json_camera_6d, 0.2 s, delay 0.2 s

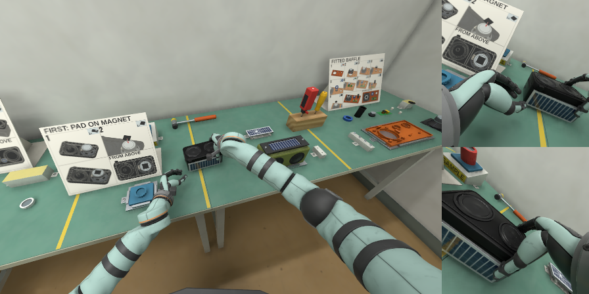R -28 8 718, -16 52 84, -29 -84 46, 81, tips 13 -12 103, 18 91 103, 4 88 106. L -151 108 634, 60 -22 77, 76 46 -46, 17, tips 13 -25 104, 18 -54 105, 4 -54 105. Base. Head 2 37. Camera 567, 0 -71 -70
{"right": {"position": [-0.028, 0.008, 0.718], "rotation": [-0.944, 0.164, -0.287, -0.286, -0.838, 0.464], "gripper": 0.081, "thumb": [0.013, -0.012, 0.103], "index": [0.018, 0.091, 0.103], "middle": [0.004, 0.088, 0.106]}, "left": {"position": [-0.151, 0.108, 0.634], "rotation": [0.255, -0.857, -0.448, 0.758, 0.464, -0.458], "gripper": 0.017, "thumb": [0.013, -0.025, 0.104], "index": [0.018, -0.054, 0.105], "middle": [0.004, -0.054, 0.105]}, "base": [0.000, 0.000, 0.000], "head": [0.027, 0.644]}

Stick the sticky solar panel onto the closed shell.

{"right": {"position": [-0.028, 0.007, 0.718], "rotation": [-0.945, 0.159, -0.286, -0.283, -0.837, 0.468], "gripper": 0.074, "thumb": [0.008, 0.000, 0.105], "index": [0.018, 0.081, 0.106], "middle": [0.005, 0.080, 0.107]}, "left": {"position": [-0.151, 0.108, 0.635], "rotation": [0.255, -0.857, -0.447, 0.758, 0.464, -0.458], "gripper": 0.016, "thumb": [0.013, -0.025, 0.104], "index": [0.018, -0.054, 0.105], "middle": [0.004, -0.055, 0.105]}, "base": [0.000, 0.000, 0.000], "head": [0.028, 0.644]}
